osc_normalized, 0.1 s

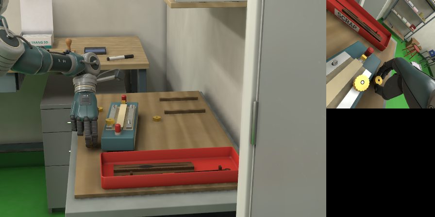R 369 -325 30, -1 0 -100, 0 -100 0, 21, tips 16 31 123, 23 68 125, 6 66 124, -10 40 62, -21 39 55. Base. Camera 415 -1785 623, 10 94 -32, 99 -11 0

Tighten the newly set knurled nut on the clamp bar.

[-0.001, 0.002, 0.030, 0.000, 0.000, 0.000, 0.65, 0.002, -0.011, 0.005, 0.000, 0.008, 0.006, 0.000, 0.000, 0.000, 0.001, -0.001, -0.010, 0.000, 0.000, 0.000, 0.000, 0.000, 0.000]
